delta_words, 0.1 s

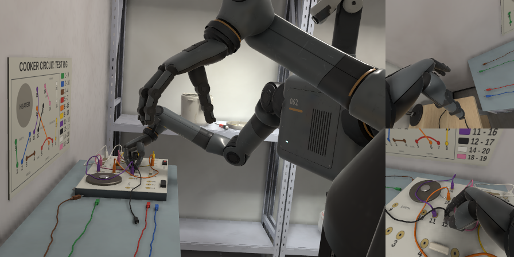R -196 416 1446, 9 83 -54, -99 12 1, 0, tips 17 35 123, 24 55 124, 6 45 63, -14 43 56. L -17 95 664, 0 100 0, 93 0 36, 96, tips 17 13 122, 29 -106 123, 6 -107 125, -18 -107 121. Base. Camera 468, 1 17 99, 100 -8 0

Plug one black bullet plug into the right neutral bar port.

R right 1 down 11 near 2 tipright 1t504526488i498475486m500500500r500500500 L left 3 away 1 tipaway 0 B500500500
